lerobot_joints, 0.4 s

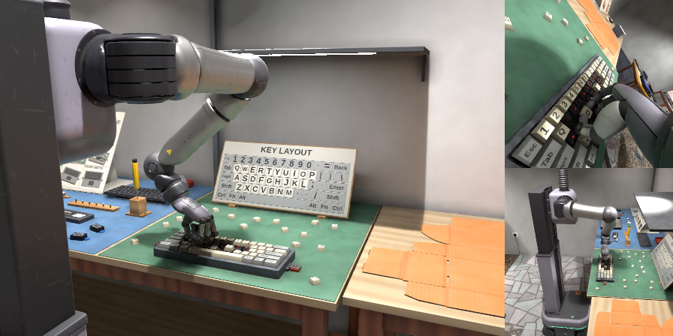R joints 91 14 44 110 81 84 11, 333 -93 23, -1 0 -100, -3 -100 0, 6, tips 15 25 91, 15 50 92, 5 37 56, -9 35 50. Torso joints 806. Base. Camera -497 -587 421, 89 39 -22, 40 -92 -1
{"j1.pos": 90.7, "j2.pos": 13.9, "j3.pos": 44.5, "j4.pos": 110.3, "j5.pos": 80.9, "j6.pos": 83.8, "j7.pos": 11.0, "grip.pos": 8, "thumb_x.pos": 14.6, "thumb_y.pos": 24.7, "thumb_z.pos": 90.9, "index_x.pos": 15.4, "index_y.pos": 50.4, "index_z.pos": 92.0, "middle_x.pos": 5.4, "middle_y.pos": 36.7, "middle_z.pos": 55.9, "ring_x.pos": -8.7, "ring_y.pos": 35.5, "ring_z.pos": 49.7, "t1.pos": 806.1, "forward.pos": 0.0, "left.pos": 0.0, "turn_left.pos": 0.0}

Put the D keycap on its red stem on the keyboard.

{"j1.pos": 90.6, "j2.pos": 13.8, "j3.pos": 44.4, "j4.pos": 110.2, "j5.pos": 80.8, "j6.pos": 83.7, "j7.pos": 11.1, "grip.pos": 9, "thumb_x.pos": 14.6, "thumb_y.pos": 23.2, "thumb_z.pos": 90.9, "index_x.pos": 15.2, "index_y.pos": 51.9, "index_z.pos": 92.1, "middle_x.pos": 5.4, "middle_y.pos": 36.7, "middle_z.pos": 56.6, "ring_x.pos": -8.7, "ring_y.pos": 35.0, "ring_z.pos": 50.1, "t1.pos": 806.1, "forward.pos": 0.0, "left.pos": 0.2, "turn_left.pos": 0.0}
